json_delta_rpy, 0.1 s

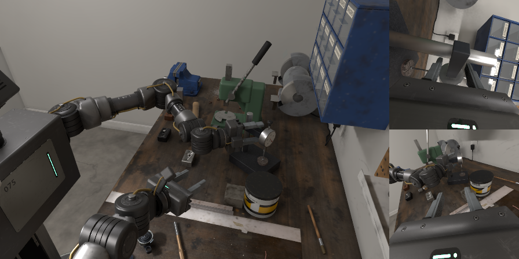R 573 86 179, 41 87 -26, 90 -43 0, 49. L 733 397 145, 88 47 0, 0 0 100, 54. Camera 702 -422 721, -19 79 -58, 97 24 0

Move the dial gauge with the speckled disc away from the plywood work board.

{"left": {"position": {"x": -4.1, "y": -2.6, "z": 0.2}, "rotation": {"roll": 0.0, "pitch": 0.0, "yaw": -0.3}}}
